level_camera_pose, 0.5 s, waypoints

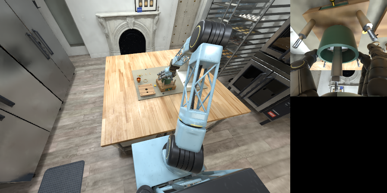R 257 722 899, -3 87 48, -100 0 -6, 113, tips 0 -71 176, 30 95 176, 0 65 178, -30 101 174. Base. Camera 1793, 0 77 64, 100 0 0
R564681475497587548400500494113t500500500i500500500m500500500r500500500 B500500500

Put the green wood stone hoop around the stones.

R564686474497587549400500494098t500535500m500451493r500506495
